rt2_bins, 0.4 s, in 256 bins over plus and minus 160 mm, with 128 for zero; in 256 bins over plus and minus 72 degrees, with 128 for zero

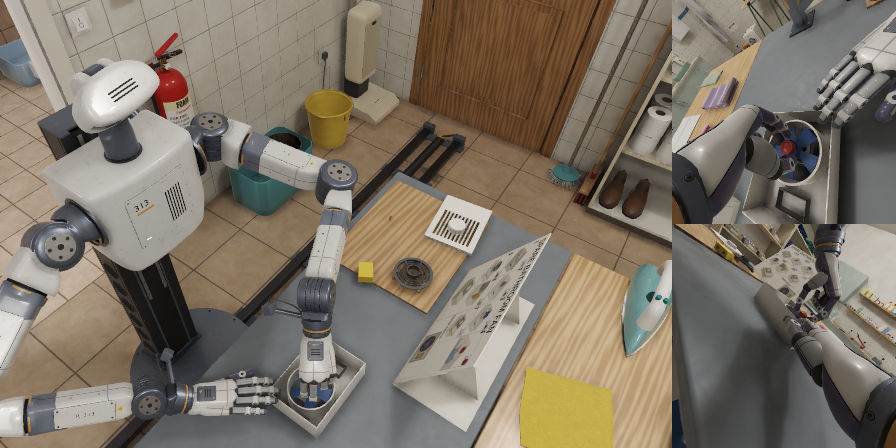R 468 -155 -7, 30 30 -91, 64 64 42, 29, tips 55 104 74, 27 143 96, 5 153 102, -18 145 97, -40 123 85. L 588 -47 68, 0 1 -100, -59 81 1, 30, tips 15 -24 124, 24 -69 126, 7 -69 125, -10 -41 65, -22 -40 58. Base. Camera 922 -442 1156, -39 56 -74, 81 58 2

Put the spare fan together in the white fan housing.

0 128 128 128 128 128 128 216 128 128 128 128 127 130 128 128 128 128 128 128 128 128 128 128 128 128 128 128 199 174 128 128 128 128 128 128 128 128 128 128 129 129 128 128 128 128 128 128
